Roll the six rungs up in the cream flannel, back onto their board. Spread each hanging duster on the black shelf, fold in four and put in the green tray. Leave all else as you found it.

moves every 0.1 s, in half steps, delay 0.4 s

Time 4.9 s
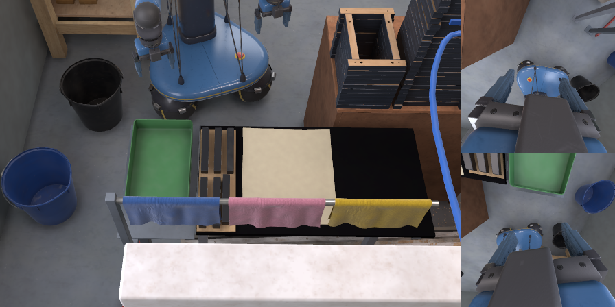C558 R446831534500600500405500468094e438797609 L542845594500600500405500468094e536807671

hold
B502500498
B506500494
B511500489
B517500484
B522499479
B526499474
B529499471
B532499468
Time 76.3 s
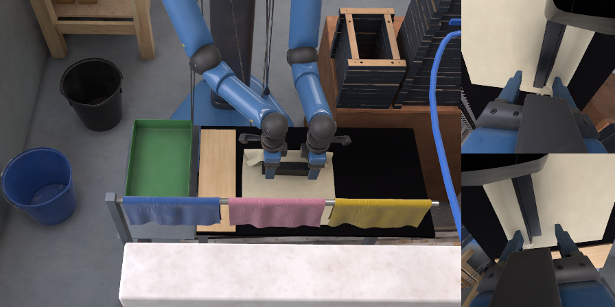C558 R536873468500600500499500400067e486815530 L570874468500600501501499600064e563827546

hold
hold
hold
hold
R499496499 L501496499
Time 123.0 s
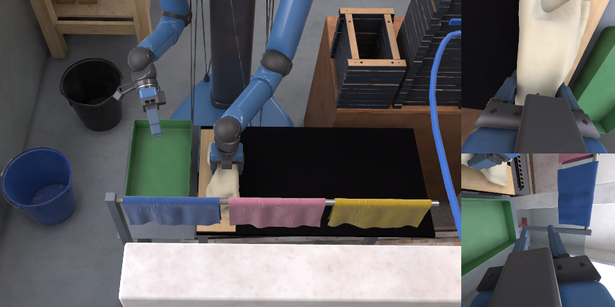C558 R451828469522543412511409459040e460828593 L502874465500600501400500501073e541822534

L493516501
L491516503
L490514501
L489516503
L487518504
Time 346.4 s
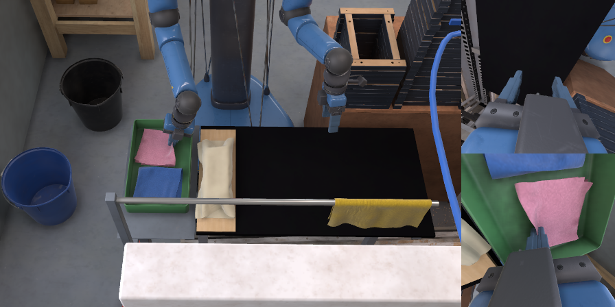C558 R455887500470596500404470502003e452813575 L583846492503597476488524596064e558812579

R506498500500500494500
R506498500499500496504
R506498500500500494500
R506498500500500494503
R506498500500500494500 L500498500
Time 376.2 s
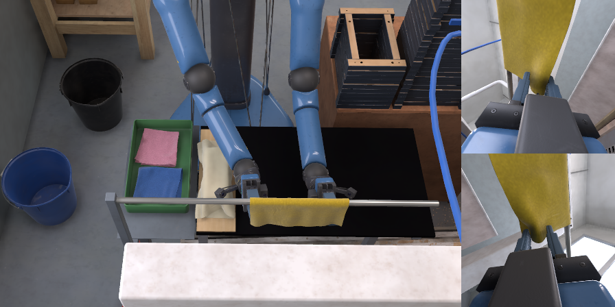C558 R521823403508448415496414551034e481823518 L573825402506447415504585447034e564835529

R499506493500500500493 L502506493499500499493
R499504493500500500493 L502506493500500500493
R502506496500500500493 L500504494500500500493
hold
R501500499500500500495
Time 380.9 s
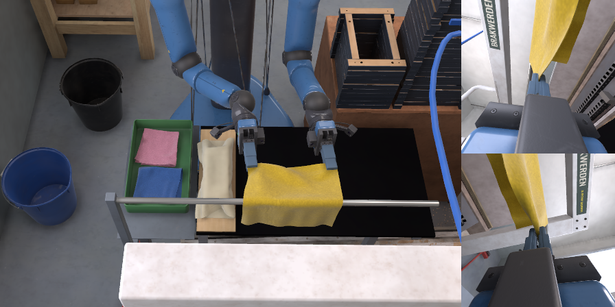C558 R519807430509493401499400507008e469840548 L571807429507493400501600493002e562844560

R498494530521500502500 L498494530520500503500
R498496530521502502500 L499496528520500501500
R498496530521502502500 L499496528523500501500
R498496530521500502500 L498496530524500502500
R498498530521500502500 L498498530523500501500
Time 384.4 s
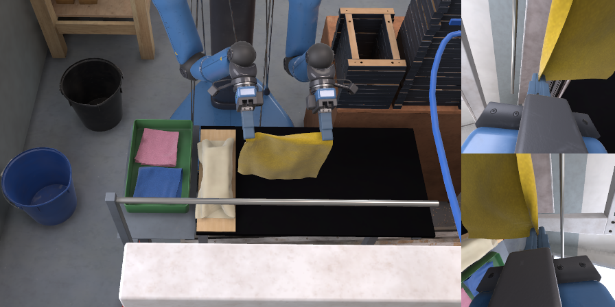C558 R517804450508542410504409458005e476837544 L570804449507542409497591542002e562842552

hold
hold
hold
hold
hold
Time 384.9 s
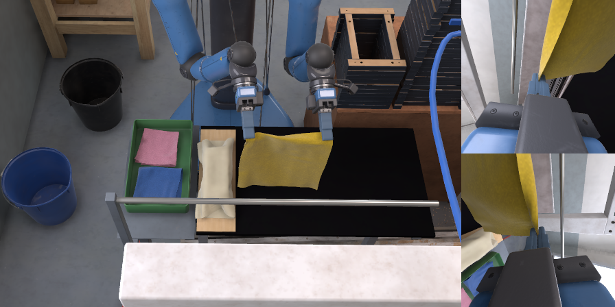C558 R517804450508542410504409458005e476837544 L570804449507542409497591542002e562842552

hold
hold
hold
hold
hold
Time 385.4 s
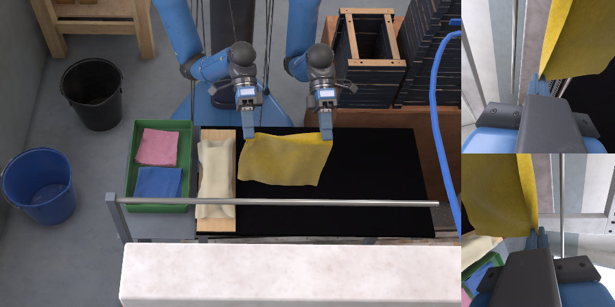C558 R517804450508542410504409458005e476837544 L570804449507542409497591542002e562842552

hold
hold
hold
hold
hold
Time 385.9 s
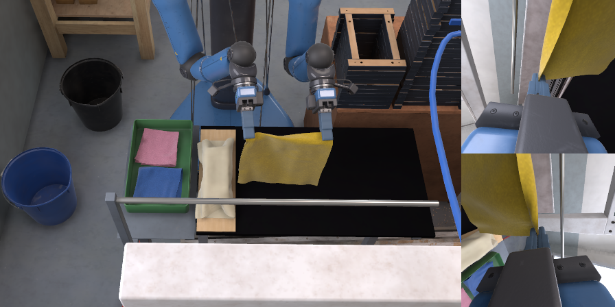C558 R517804450508542410504409458005e476837544 L570804449507542409497591542002e562842552

hold
hold
hold
hold
hold
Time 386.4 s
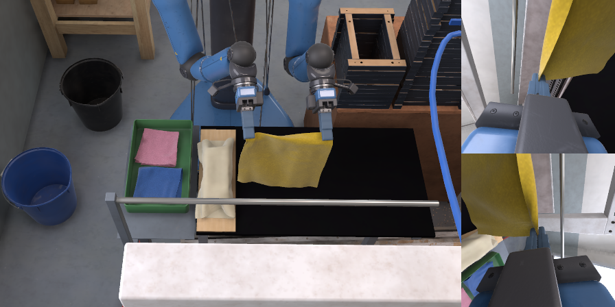C558 R517804450508542410504409458005e476837544 L570804449507542409497591542002e562842552

hold
hold
hold
hold
hold
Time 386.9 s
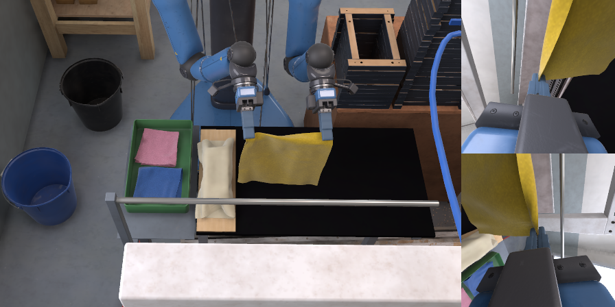C558 R517804450508542410504409458005e476837544 L570804449507542409497591542002e562842552

hold
hold
hold
hold
R502502496 L502500496
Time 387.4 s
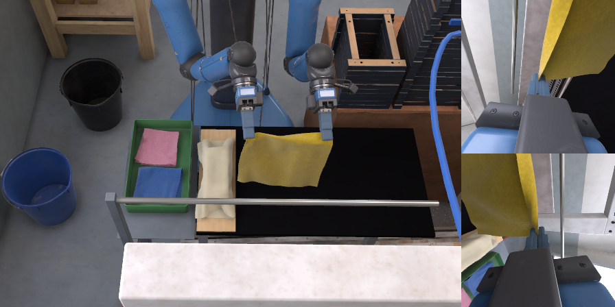C558 R517804450508542410504409458005e476837544 L570804449507542409497591542002e562842552

R502504490501502501500 L502502490501500501500
R503506480503504500500 L503504480503502500500
R504506472 L506508472503502500500
R505510465503502500500 L508510468503504500500
R507512463504504502500 L507510463503504500500
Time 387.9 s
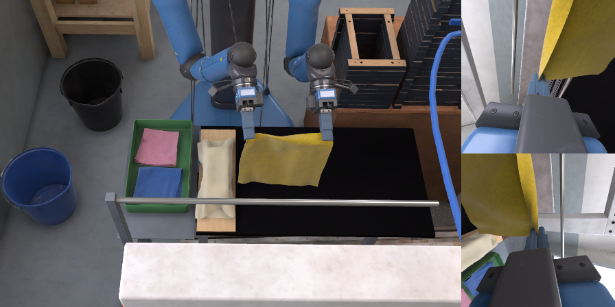C558 R517804449508542410504409458005e476837544 L570804448506542409497591542002e562842551

R507512461503504500500 L507512461504504499500
R505512459503504500500 L508512459506504500500
R507514461504504499500 L508512462
R507514461504504499500 L508512462503502500500
R505514459503504500500 L507512458503502500500
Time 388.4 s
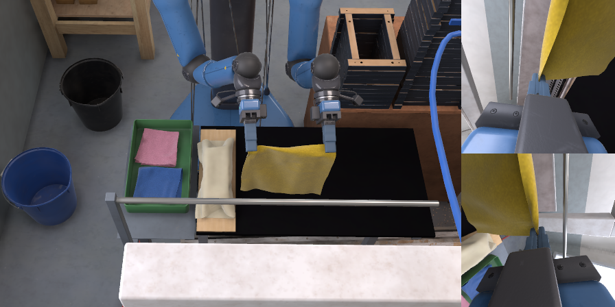C558 R519807441505545411503411455005e478835539 L572807440504544411498590544002e563841546

R505516456504504502500 L507516455506504500500
R506518451504502502500 L507518452
R506518451504502499500 L507518452504502499500
R504520455504504499500 L507520455506502500500
R505520459503502500500 L507520461504502502500
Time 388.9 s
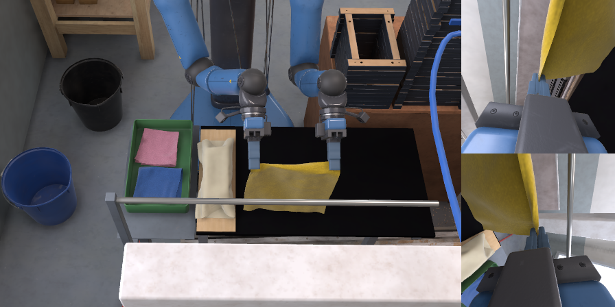C558 R520811430502548412501412452005e481831532 L574810429502548412499588548002e565838537

R504520469503502500500 L505522470503502500500
R501522477503502500500 L503522477
R500524486503500500500 L502522484501500499500
R500526492 L500526492
R499528496 L499528496503500500500
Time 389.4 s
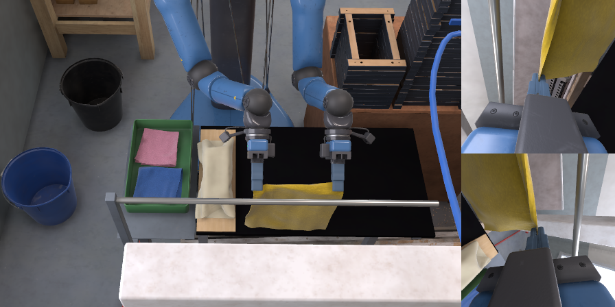C558 R522817416499552414500414448003e484826525 L576817416499552415500585552002e567835529

R499528496501500501500 L500528497
R499526496 L500526497
R499524499501500499500 L500526500
R498522504 L501522504503500500500
R500518508503500500500 L501518510
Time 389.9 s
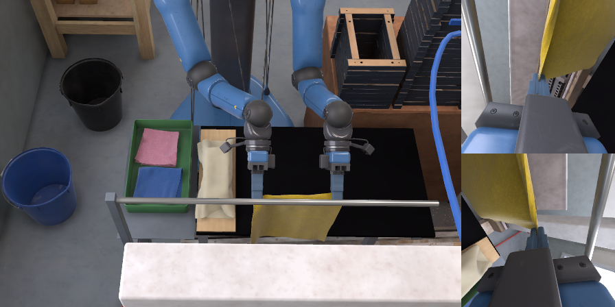C558 R522824413499553415500415447003e483826524 L576824412499554416501584554002e567835529

R501516516 L501514516503500500500
R501514521503500500500 L501514521
R499514525503500500500 L501516524503500500500
R499516528506500500500 L501516527504500499500
R499518531506500500500 L499518531506500500500
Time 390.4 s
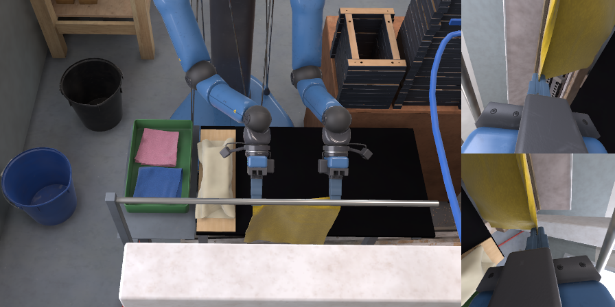C558 R522830414499555416500416445003e482827525 L576830413499555417501583555002e566836531

R501520533506500500500 L500520535506500500500
R500524538508502500500 L502522540507500499500
R500522544508500500500 L500524544508500500500
R499526548508500500500 L502524548511500500500
R499526548511500500500 L501526551511500500500
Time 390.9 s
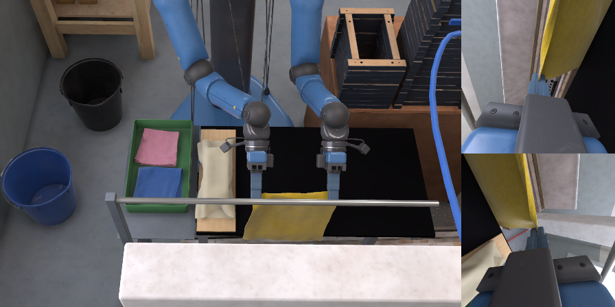C558 R522835421499558419500419442003e481830529 L576835421499558419501581558002e566838537

R500528550511500500500 L502528548510500499500
R500530550511500500500 L502530548510500499500
R500534547511500500500 L502534548511500500500
R500536547511500500500 L500536547511500500500
R500542547511502500500 L502540545511500500500
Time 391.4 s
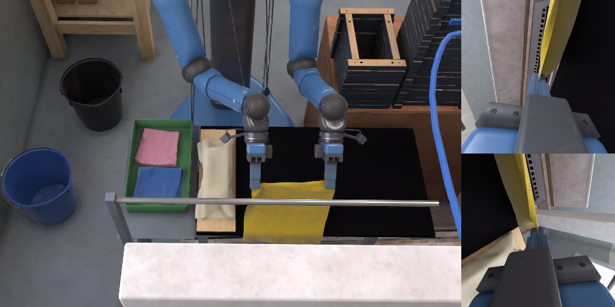C558 R522842434499565424500424435003e478834536 L576842434499565424501576565002e565841547

R500544547511502500500 L502544548513500499500
R499546548513500499500 L502546548513500499500
R500546547513500499500 L502548545513498499500
R499548545513500502500 L502546545513498499500
R499546545513500502500 L500544547511500500500
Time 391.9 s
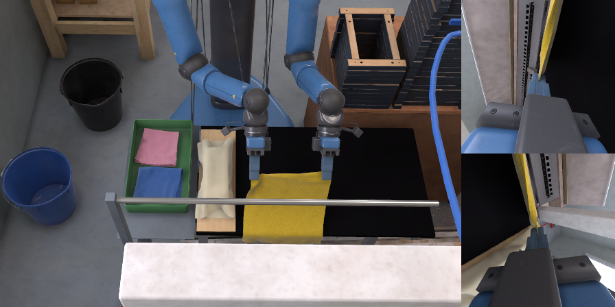C558 R523853447499573431499431427003e475837544 L576852447499573431501569573002e563843557

R500542547513500499500 L502542545511500500500
R500538547513500499500 L502538545513500499500
R499534545513500502500 L500534547514500500500
R499532548514500500500 L502534548514500500500
R500532550513500499500 L503532550513500499500
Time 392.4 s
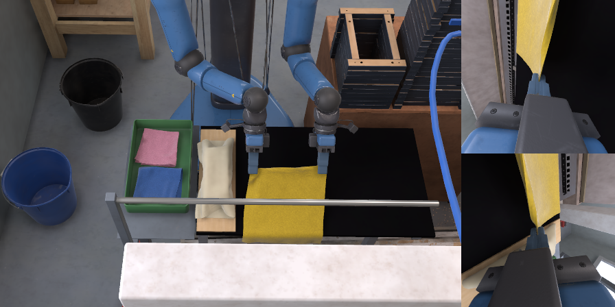C558 R523865460499580440499440420003e471840550 L577865460499580440501560580002e561844568

R499532551514500500500 L501532551514500500500
R500532552514500500500 L500530552514500500500
R500528550514500500500 L502528548513500499500
R499524542513500499500 L502524542513500499500
R500520535511500500500 L502520537511500500500
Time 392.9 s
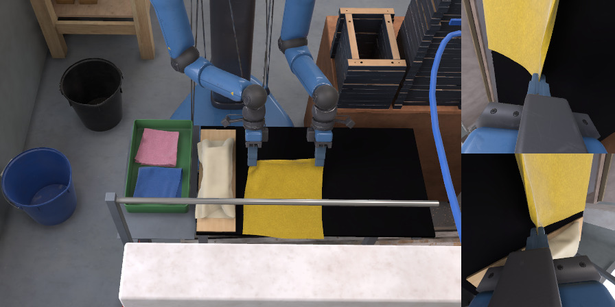C558 R523875473499587450499450413003e467842556 L577875473499587451501549587002e559844576

R501516527508500500500 L501514527508500500500
R498510518506500500500 L502510517
R498504507
L500500503501500499500
R500500500
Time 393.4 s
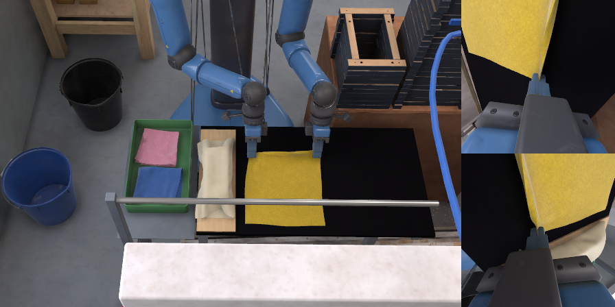C558 R523882485499592461499461408003e465843560 L577882485499592461501539592002e557843583

hold
R500498500500500500506 L500500500500500500507
R499498501 L501500501
R499498501501500501514 L501500504503500500515
R500500506503502500500 L500498506
R500498508503502500516 L500498506503500500521
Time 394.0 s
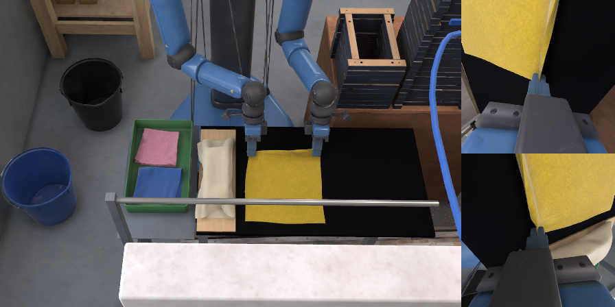C558 R523883487499593462499462407003e464843560 L577883486500593462502538593002e557842584

R500498511503500500500 L500498508503500500500
R501496510504498499508 L500498511504500499508
R501496510506500500500 L501498513506500500500
R500496511506500500500 L500496511506500500500
R501498513506500500500 L500496511506500500500
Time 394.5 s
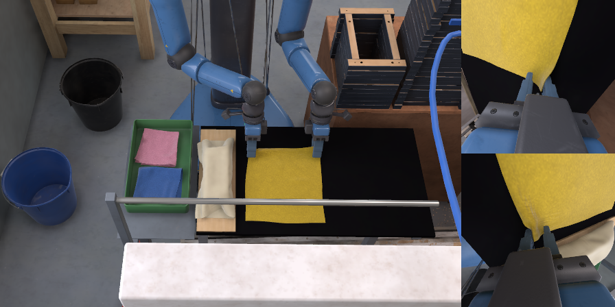C558 R523883488499593464499464407026e464843560 L577882487500593464502536593025e557843584

R501496516506500500504 L500496514506500500504
R500494517507500499500 L501494518506500500500
R500492517508500500500 L501492518508500500500
R500490514508500500500 L500490514508500500500
R501488510508500500500 L500488508508500500500
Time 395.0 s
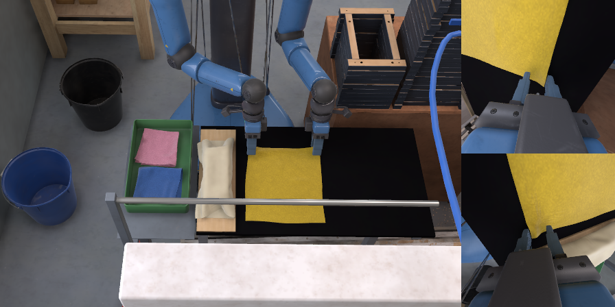C558 R523882491499595468499468405034e464843560 L577882491500595468502532595033e557842585

R500486500508500500500 L500486500507500499500
R500482492507500499503 L500482492507500499503
R500478483506500500500 L500476483507500499500
R499474476506500500500 L499474476507500502500
R499476470506500500500 L499476470507500502500
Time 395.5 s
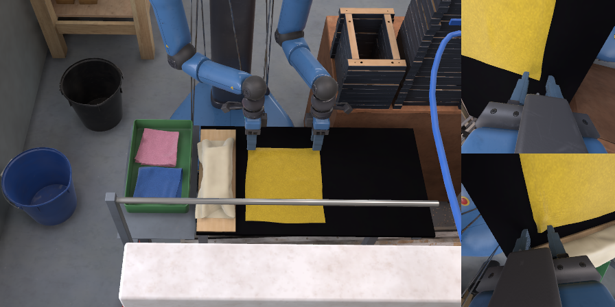C558 R523880495499597474499474403038e465843560 L577880494499597474502526597037e557843584

R500480465506500500500 L498480466506500500500
R500488465508500500500 L500488465507500499500
R500494465508500500500 L500496465507500499500
R498500460508500500500 L497502459508500500500
R497506453508500500500 L496506452510500502500
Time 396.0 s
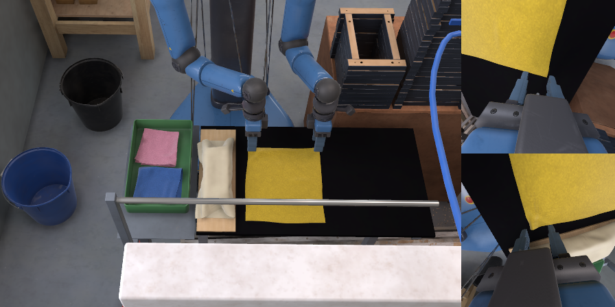C558 R523874490500598481499481402041e469841554 L577873490500598481502519598040e560844573

R497510448510500499500 L496508446511500500500
R499512446510500499500 L496510443510500499500
R497512448508500500500 L496512446508500500500
R497510450508500500500 L496512452508500500500
R498508460508500500500 L496510457507500499500
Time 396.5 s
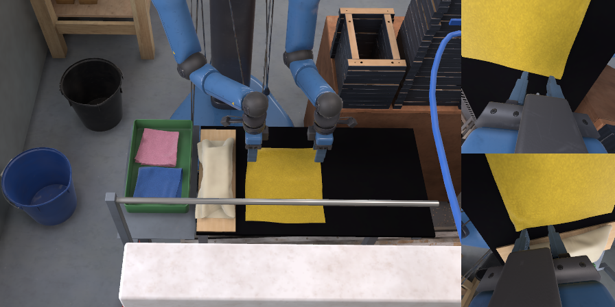C558 R523873479499599489499489401041e474838544 L577873478500599489502511599040e563843558

R498508469506500500500 L498506466506500500500
R498504480 L498504480
R500502492 L499502493
hold
L500498500
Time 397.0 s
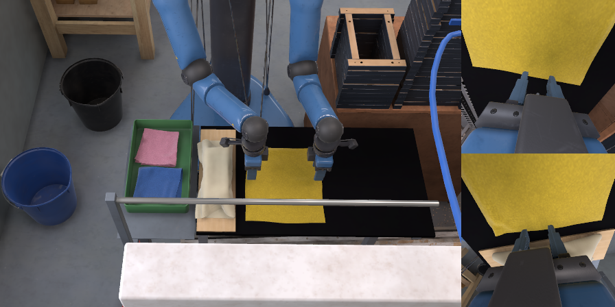C558 R522876465499600499499499400041e479832531 L575876464500600498502502600040e565840541

hold
hold
R500502500 L500502500
R500506500 L499506499
R500512500 L500512497
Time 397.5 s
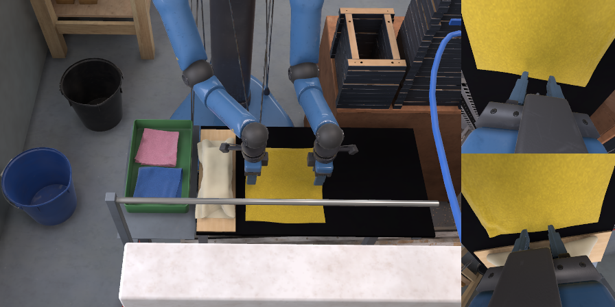C558 R522877462499600500499500400041e479830529 L575877461500600500502500600040e565839538

R499518499 L500518497
R500520497 L500520497
R501520499 L499520496
R501520499 L499520499
R500518500 L499518499
R500514500 L499514499
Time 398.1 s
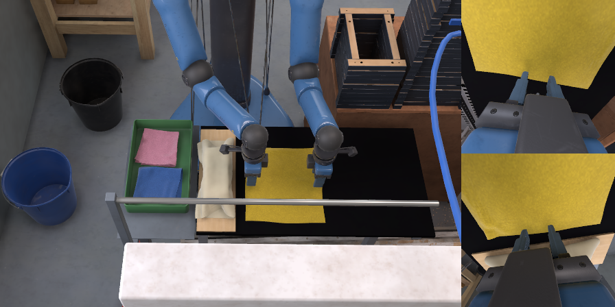C558 R522880462499600500499500400041e479830529 L575879461500600500502500600040e565839538

R500510500 L500510497
R500506500 L500506500
R500506500500500500497 L500506500500500500497
R500508500500500500496 L500506500500500500496
R500508500500500500509 L500506500500500500509
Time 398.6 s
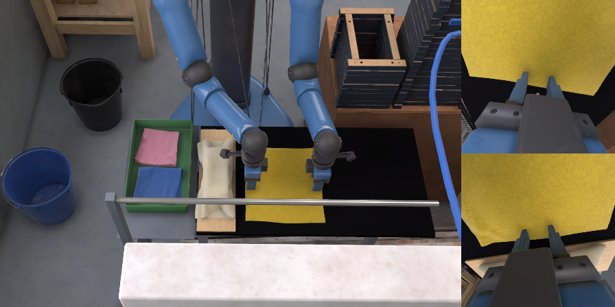C558 R522885462499600500499500400041e479830529 L575885460500600500502500600040e565839539

R500508500500500500490 L500506500500500500490
L500506500500500500490
hold
hold
hold
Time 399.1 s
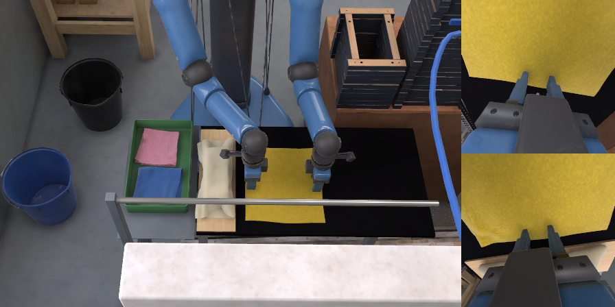C558 R522885462499600500499500400037e479830529 L575885460500600499502501600038e565839538

hold
R499508499500500500494 L500506500501500501494
hold
hold
hold
R499508501500500500493 L501506501500500500493
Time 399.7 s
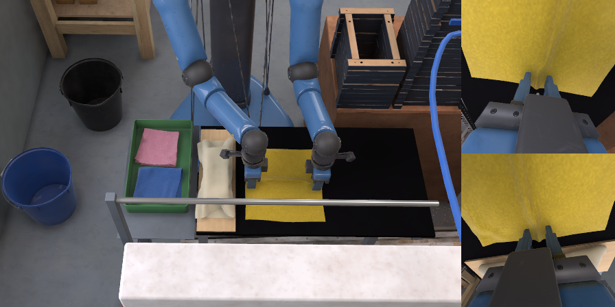C558 R522885462499600500499500400026e479830529 L575885460501600499502501600025e565839538

hold
hold
hold
R500508500500500500493 L500506500500500500493
hold
hold
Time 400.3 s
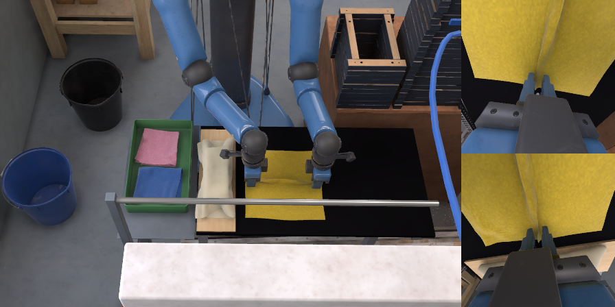C558 R522885462500600500499500400018e479830529 L575885460500600499502501600018e565839538

hold
R500506500500500500496 L500506500501500501496
hold
hold
L500506500500500500500
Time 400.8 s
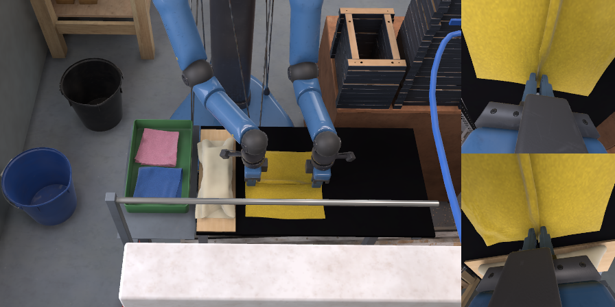C558 R522885462500600499499499400012e479830529 L575885460501600499502501600011e565839539

R499506499500500500495 L500506500500500500495
hold
hold
hold
hold
hold
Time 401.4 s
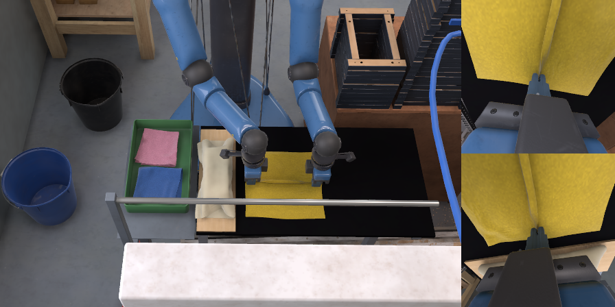C558 R522885462500600499499499400002e479830529 L575885460500600499502501600002e565839538

L501504501
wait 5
R499498501 L500496500499500501500
R499490499496500501500 L500488500496500501500
R500474497490500501500 L501474499492500500500
R500462497487500501500 L501462499487500498500
R500456500486500500500 L501456499484500498500
R500452497483500500500 L500452497483500500500
R500452494482500501500 L500452494483500502500
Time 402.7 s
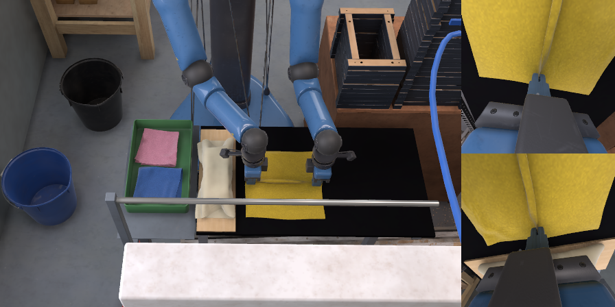C558 R522883461499600497499497400002e479831530 L575883460500600497502503600002e565839539

R500454494482500501500 L502454496483500502500
R500454494483500500500 L502454493483500500500
R500452492483500500500 L499452490482500498500
R499452484482500501500 L499452484480500499500
R499452479479500501500 L499452479480500502500
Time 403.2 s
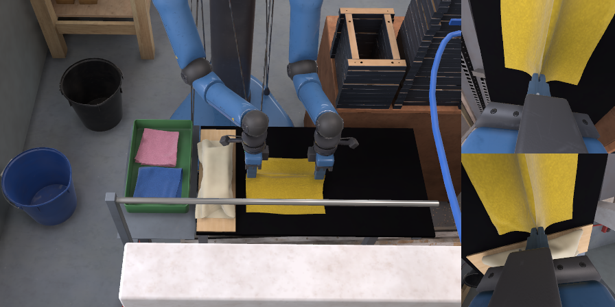C558 R522871460499598482499482402002e478833534 L575870459500598482502518598002e565840543

R501454475479500501500 L501456475480500502500
R501460472480500499500 L499460473480500499500
R501470469480500499500 L498470469480500499500
R500480465479500501500 L500478465479500501500
R500484456479500501500 L500484456479500501500
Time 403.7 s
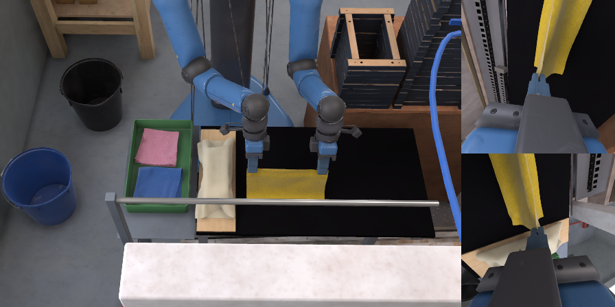C558 R522859457499594466499466406002e478834536 L575858455500594466502534594002e565841545

R499486446479500501500 L499486446477500499500
R499488435477500499500 L499488438477500499500
R499490429477500499500 L499490432479500501500
R498490431479500501500 L499492432479500501500
R499492432482500501500 L499492435480500499500
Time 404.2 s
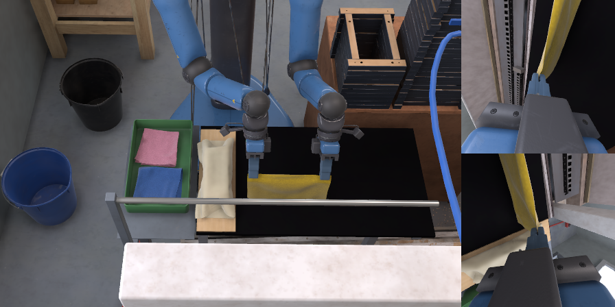C558 R522850446499585447499447415002e479833535 L575850444499585447501553585002e565840544

R499494438483500500500 L499494441483500500500
R499498443484500498500 L499496443484500501500
R499502446486500500500 L499502446487500501500
R499506446487500501500 L499506446489500500500
R500510450489500500500 L500510450489500500500
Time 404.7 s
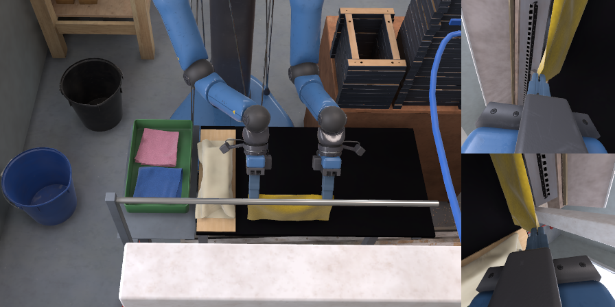C558 R522848427498574433500432426002e480830530 L575848426499574432502568574002e565839538

R500514459492500500500 L500514459490500501500
R499516476 L499518476494500500500
R500522492497500500500 L499520490
R500526500 L500524500
R498530504 L501530504
